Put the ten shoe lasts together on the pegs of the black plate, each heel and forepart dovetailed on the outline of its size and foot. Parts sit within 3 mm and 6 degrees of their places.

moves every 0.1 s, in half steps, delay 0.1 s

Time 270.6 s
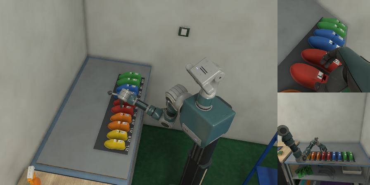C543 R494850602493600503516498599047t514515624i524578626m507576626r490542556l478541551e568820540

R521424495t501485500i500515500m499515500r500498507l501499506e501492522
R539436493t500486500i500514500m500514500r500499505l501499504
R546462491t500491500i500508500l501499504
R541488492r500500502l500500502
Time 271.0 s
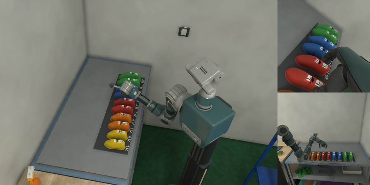C543 R498833601493600503516498599076t515502625i524593626m506592626r490540564l479540557e569818544

R525500494
Rl500500501
R501500498
hold
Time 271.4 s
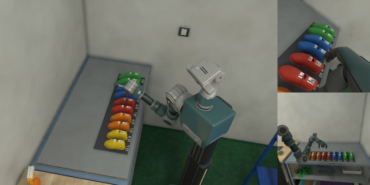C543 R503831600493600503516498599083t515497625i524596626m507596626r490540566l478539559e573819543

hold
hold
R501500498
hold
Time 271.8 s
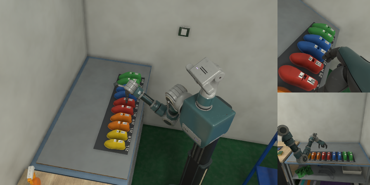C543 R503831600493600503516498599083t515497625i524596626m507596626r490540566l478539560e573819543

hold
hold
hold
hold
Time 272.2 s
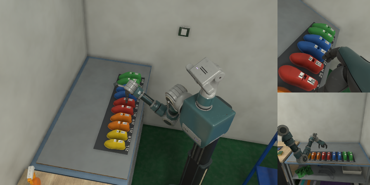C543 R503832600493600503516498599083t515497625i524596626m507596626r490540566l478539560e573819543

done
